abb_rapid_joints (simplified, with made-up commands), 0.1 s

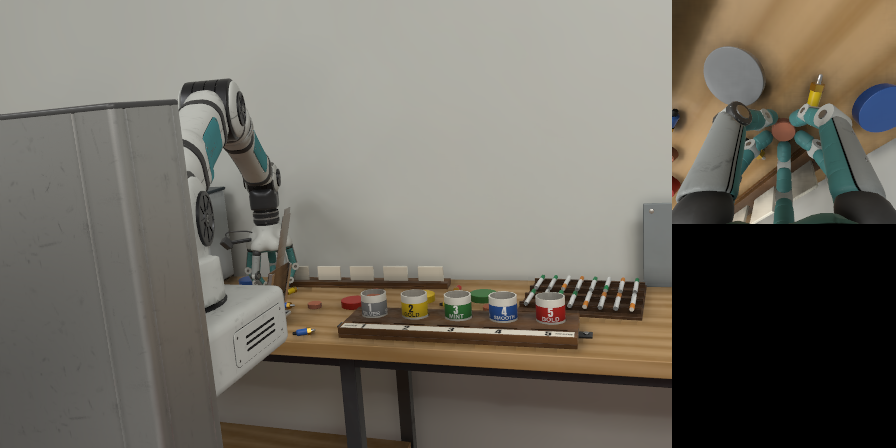R joints -18 63 56 0 61 29, 733 222 14, 0 0 -100, 98 -19 0, 31, tips 0 -26 146, 23 -7 145, 13 18 146, -13 18 146, -21 -7 146. Torso joints 683. Base. Camera -591 -510 427, 91 38 -18, 37 -92 -9
MoveAbsJ [-18.1,62.9,55.6,0.2,61.4,29.2], v10, fine, tool0;
g_MoveTo 30.8;
Set_thumb [0.0,-25.8,146.0];
Set_index [23.1,-7.3,145.4];
Set_middle [12.9,17.7,145.5];
Set_ring [-13.0,18.3,145.6];
Set_little [-21.4,-7.1,145.7];
Set_torso [683.4];
Set_base [0.0,0.0,0.0];

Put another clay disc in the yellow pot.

g_MoveTo 26.3;
Set_thumb [0.0,-16.8,147.0];
Set_index [27.0,-8.5,146.8];
Set_middle [14.9,21.3,147.1];
Set_ring [-12.0,16.3,146.5];
Set_little [-24.9,-8.3,147.1];
Set_base [-0.2,-0.1,0.0];
